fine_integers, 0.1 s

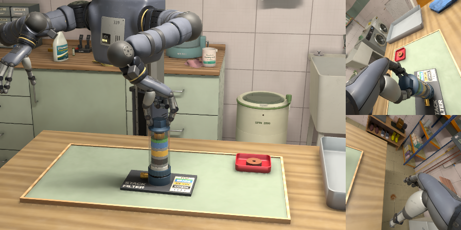R 593 7 241, 0 0 -100, 100 0 0, 96, tips 15 -12 123, 21 106 124, 4 106 125, -13 107 122, -28 104 102. L 527 540 211, 0 0 -100, 75 -66 0, 33, tips 15 -21 124, 24 -68 126, 7 -68 125, -10 -41 66, -21 -39 59. Base. Camera 1605 1353 693, -77 -55 -33, -58 81 0
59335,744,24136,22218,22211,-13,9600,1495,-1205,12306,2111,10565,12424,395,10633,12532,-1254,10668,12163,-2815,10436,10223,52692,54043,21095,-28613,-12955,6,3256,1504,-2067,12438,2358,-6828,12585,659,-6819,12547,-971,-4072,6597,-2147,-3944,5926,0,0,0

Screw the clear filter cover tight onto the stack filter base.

59348,747,24135,22218,22209,-10,9600,1492,-1201,12307,2112,10562,12425,393,10631,12533,-1256,10666,12164,-2816,10434,10224,52731,54050,21074,-30489,-7513,7,1570,1685,-4301,11847,2267,-5775,12289,560,-5853,12177,-972,-4071,6346,-2088,-3942,5718,11,-2,0
